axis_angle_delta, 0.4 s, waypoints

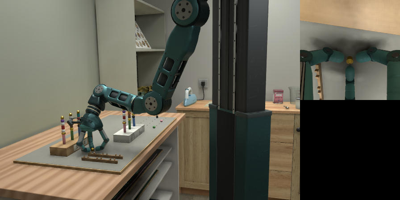R 387 -285 12, 0 0 -100, -88 -48 0, 26, tips 0 -21 136, 18 11 136, -18 10 136. Base. Camera 576 883 405, -36 -92 -16, -93 36 -3

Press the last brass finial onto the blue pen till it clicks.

position: 0.0 0.0 -0.4; rotation: -0.57 -0.80 -0.17 0.1; gripper: 2.6; thumb: 0.0 0.0 0.0; index: 0.0 0.0 0.0; middle: 0.0 0.1 0.0
base: 0.0 0.0 0.0
